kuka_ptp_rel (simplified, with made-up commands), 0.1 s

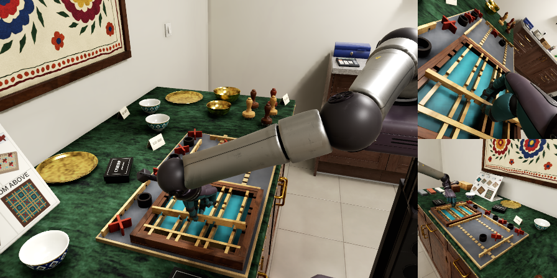R joints -69 99 -66 61 47 77 112, 503 237 70, -3 -4 -100, -5 -100 4, 3, tips 14 37 124, 24 54 126, 6 56 125, -11 44 56, -21 39 55. Torso joints 886. Base. Camera 256 861 643, 28 -84 -46, -95 -32 -1

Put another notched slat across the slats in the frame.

PTP_REL {A1 0.14, A2 0.14, A3 0.04, A4 -0.30, A5 -0.01, A6 0.01, A7 0.15}
GRIP(0.0)
